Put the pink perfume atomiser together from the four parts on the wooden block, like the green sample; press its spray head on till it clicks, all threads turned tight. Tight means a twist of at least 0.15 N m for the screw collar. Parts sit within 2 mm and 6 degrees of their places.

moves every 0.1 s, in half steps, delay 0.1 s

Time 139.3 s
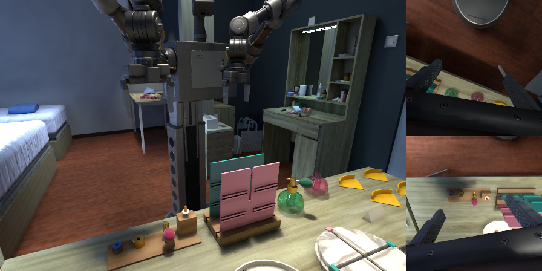C518 R463532402500600500582500557110e418435439 L535539494500600500582500557110e586437513

hold
R500496500 L500496500
R500484500e500486500 L500486500e500486500
R500470500e500470500 L500470500e500470500
R502456502e500456500 L500456502e500456500
R500446502e499450504 L500446502e501450504
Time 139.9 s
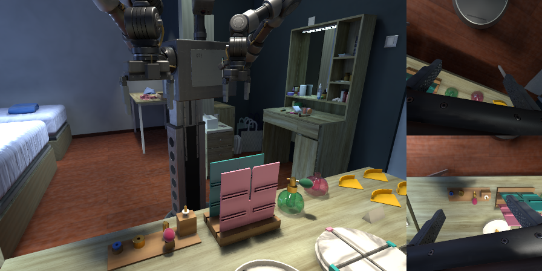C518 R463529402500600500582500557110e418432439 L535536494500600500582500557110e586434514

R500444502e499450504 L502444502e501448506
R500450500e500452502 L502450500e502452502
R502454500e500454500 L500454500e500454500
R500454500e500454500 L500454500e500456500
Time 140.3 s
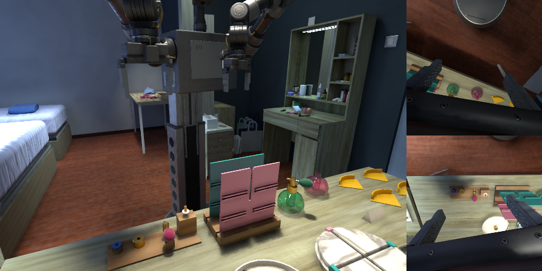C518 R463518402500600500582500557110e418420439 L536524494500600500582500557110e586422514

R500456500e500456500 L500456500e500456500
R500458500e500456500 L500458500e500458498
R500458500e500458498 L500458500e498458498
R500456500e500456500 L500456500e498456500
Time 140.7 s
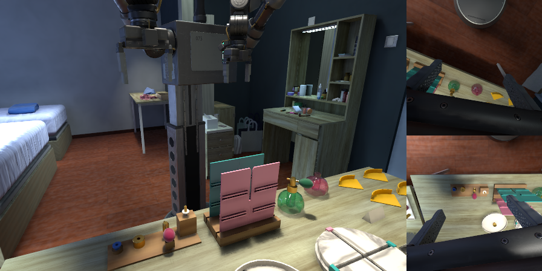C518 R463510402500600500582500557110e418414440 L536516494500600500582500557110e586415514

R500456500e500456500 L500458500e500456500
R500462502e500458498 L500462502e499460496
R500472502e499466494 L500472502e500468492
Le499482494
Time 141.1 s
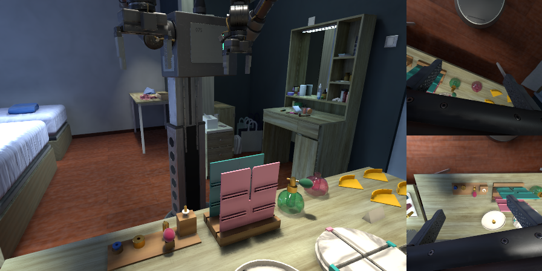C518 R463501402500600500582500557110e418405439 L535508494500600500582500557110e586407514

hold
R500500498
hold
hold
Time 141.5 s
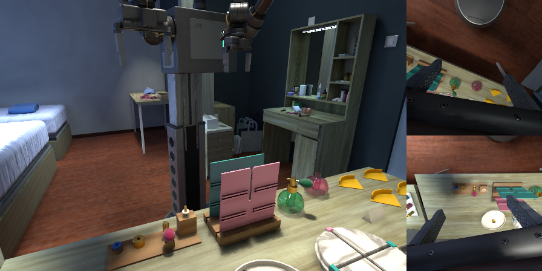C518 R463500402500600500582500557110e418403439 L535507494500600500582500557110e586405513

R502498502
B504500503
B515500511
B531501522
